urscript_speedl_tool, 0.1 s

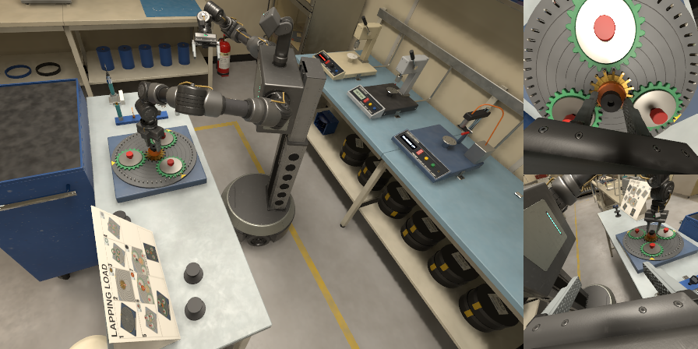R -177 764 1434, 17 48 -86, -97 -4 -22, 110. L -362 984 971, 0 100 0, 91 0 -42, 45. Base. Camera 1093, 11 75 65, 99 -14 0

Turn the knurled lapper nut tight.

speedl(in_tool([0.000, 0.000, 0.000, 0.00, 0.00, 0.00]), a=5) # right
rq_move(0) # right
speedl(in_tool([-0.003, 0.007, 0.001, 0.00, 0.02, -2.04]), a=5) # left
rq_move(151) # left
set_base([0.000, 0.000, 0.00])
